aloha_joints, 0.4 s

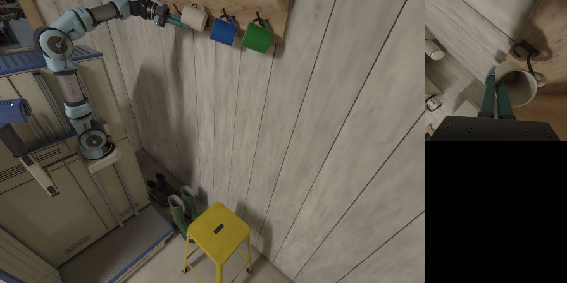R joints 12 -4 13 83 -63 62 125, 652 -308 1588, 54 -79 -29, 59 11 80, 5. Torso joints 733. Camera 29 -1079 1719, 56 55 -62, 70 -71 1
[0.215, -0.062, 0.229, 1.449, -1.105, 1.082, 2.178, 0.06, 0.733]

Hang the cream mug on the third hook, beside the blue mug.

[0.219, -0.044, 0.234, 1.507, -1.151, 1.046, 2.259, 0.00, 0.733]
